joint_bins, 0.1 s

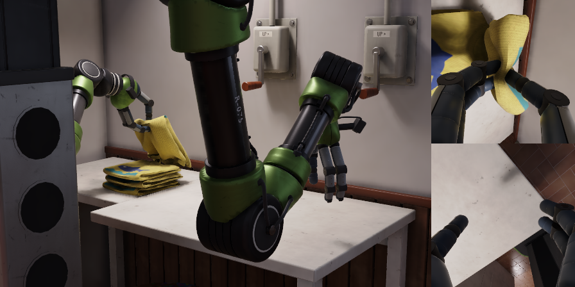R joints 0 6 126 31 -98 140, 501 -163 123, 9 0 -100, -61 -79 -6, 89, tips 0 -54 145, 12 53 147, -12 53 147. L joints 36 15 107 50 -60 138, 632 461 171, 60 -7 -80, 79 -10 60, 2, tips 0 9 143, 12 -9 145, -12 -11 145. Torso joints 551. Base. Camera -561 -764 431, 76 62 -18, 63 -77 -1

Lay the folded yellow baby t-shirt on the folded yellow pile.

128 128 128 128 128 128 182 128 128 128 128 128 128 128 128 128 130 124 130 133 129 124 0 128 128 128 128 128 128 128 128 128 128 128 128 128
